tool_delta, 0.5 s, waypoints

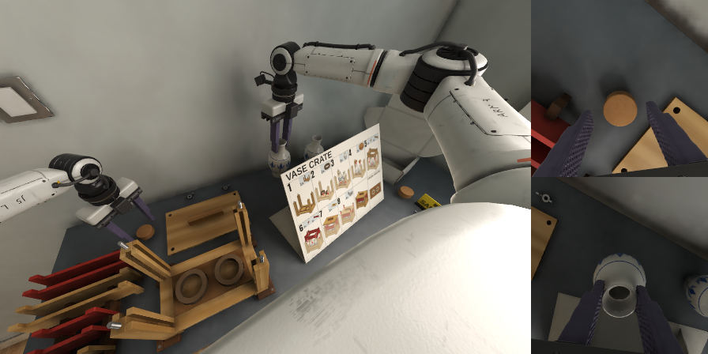R 51 378 503, 0 100 0, 74 -1 68, 40. L -398 522 269, 0 100 0, 37 0 93, 70. Base. Head -30 47. Camera 579, 0 73 68, 100 0 0

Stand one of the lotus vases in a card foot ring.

R500302463500500503491 L500500500 B500500500
